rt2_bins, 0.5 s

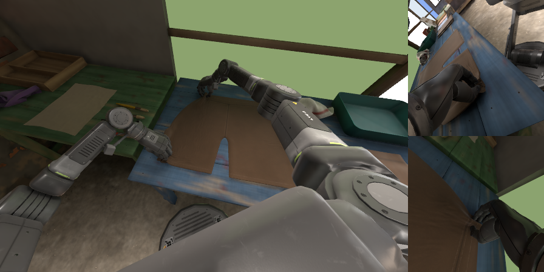R 693 -294 795, 8 -7 -99, 74 67 2, 18, tips 17 36 121, 21 67 124, 4 72 124, -12 73 122, -27 75 109. L 395 28 796, -1 -1 -100, 59 81 -2, 0, tips 18 -49 120, 18 -62 126, 4 -56 125, -13 -52 122, -27 -55 109. Base. Head -22 52. Camera 96 -29 1334, 51 -23 -83, -37 -93 3

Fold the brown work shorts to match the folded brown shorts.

0 126 126 126 128 128 128 186 125 108 135 128 137 130 128 130 130 128 127 128 128 127 128 128 128 128 128 128 128 255 128 128 128 128 128 128 128 128 128 128 128 128 128 128 128 128 128 128 128 128
